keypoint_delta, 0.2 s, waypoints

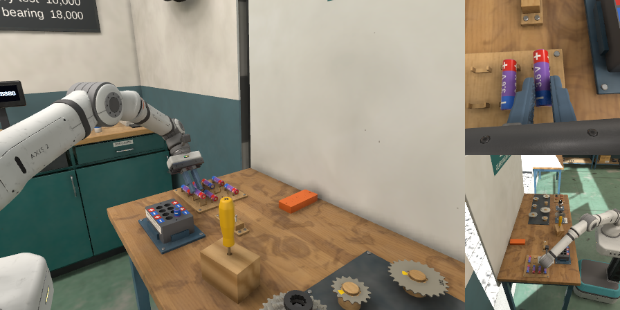R -133 391 864, 38 75 -54, -81 -2 -59, 17. Camera 446, -1 31 95, 100 3 0

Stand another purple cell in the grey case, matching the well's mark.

R491476485493501498528495511
